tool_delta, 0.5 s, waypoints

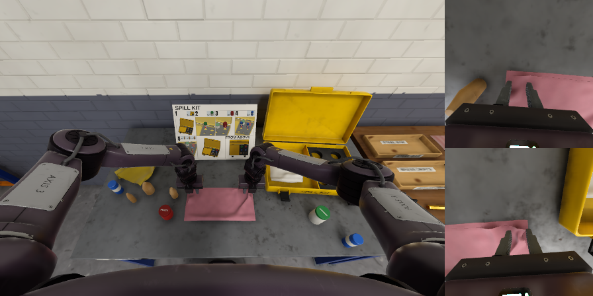R 126 771 345, 0 100 0, 100 0 0, 30. L -139 771 344, 0 100 0, 100 0 0, 30. Base. Head 0 52. Camera 797, 0 79 62, 100 0 0

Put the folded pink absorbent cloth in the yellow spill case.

R499497453 L500503453500500500500 B500500500
